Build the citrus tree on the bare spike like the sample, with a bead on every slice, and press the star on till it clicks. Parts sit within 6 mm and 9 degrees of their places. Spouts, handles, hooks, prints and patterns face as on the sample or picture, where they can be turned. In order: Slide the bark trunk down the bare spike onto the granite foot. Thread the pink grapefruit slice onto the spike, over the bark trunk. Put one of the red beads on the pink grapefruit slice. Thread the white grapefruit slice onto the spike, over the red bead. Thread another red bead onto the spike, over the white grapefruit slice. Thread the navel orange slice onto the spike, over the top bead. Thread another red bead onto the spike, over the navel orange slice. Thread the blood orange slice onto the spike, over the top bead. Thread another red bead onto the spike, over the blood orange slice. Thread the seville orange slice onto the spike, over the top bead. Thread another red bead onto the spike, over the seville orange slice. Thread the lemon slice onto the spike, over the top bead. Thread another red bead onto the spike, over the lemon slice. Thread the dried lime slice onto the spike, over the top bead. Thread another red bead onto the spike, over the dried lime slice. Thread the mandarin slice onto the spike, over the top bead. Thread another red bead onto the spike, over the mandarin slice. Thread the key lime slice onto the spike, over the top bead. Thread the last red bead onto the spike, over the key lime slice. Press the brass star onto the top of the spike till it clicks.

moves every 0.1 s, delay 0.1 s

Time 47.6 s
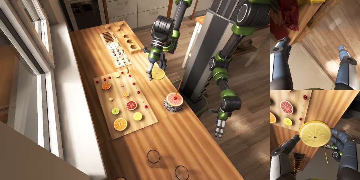C552 R532642388513599489565500576081t500450645i512548646m488549646e559652463 L636732349492589455539545580126t500575645i512426647m488426647e648680445

R557475477500493499500
R555482477500494499500
R549489480
R543494483
R533497488499499500500
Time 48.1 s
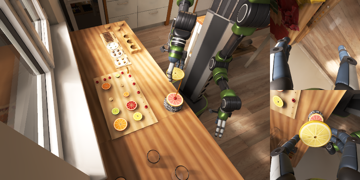C552 R555634379514599491558499582081t500450645i512548646m488549646e570645452 L636732349492589455539545580126t500575645i512426647m488426647e648680445

R524498491
R514499495
R507499498
hold
hold
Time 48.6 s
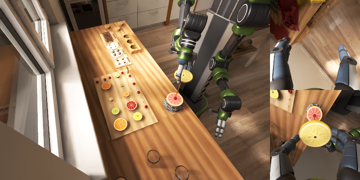C552 R561634376514598490558500582081t500450645i512548646m488549646e573644451 L636732349492589455539545580126t500575645i512426647m488426647e648680445

hold
hold
hold
hold
R500499503
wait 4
R500502500
R500506500
